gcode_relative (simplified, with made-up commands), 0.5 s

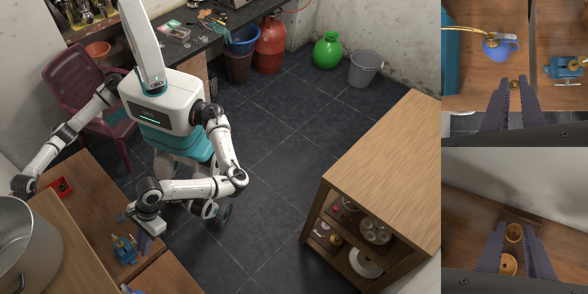R 724 -259 920, 48 -8 -87, -16 -99 0, 27. L 591 262 1078, 38 -10 -92, -24 -97 0, 16. Base. Camera 765 689 2040, -53 -32 -79, -45 89 -5

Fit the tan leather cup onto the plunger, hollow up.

T1 G91 G1 X-17.2 Y47.5 Z105.2 A-0.1 B0.0 C9.3 S25.5
T2 G91 G1 X0.0 Y0.0 Z0.0 A0.0 B0.0 C0.0 S0.1
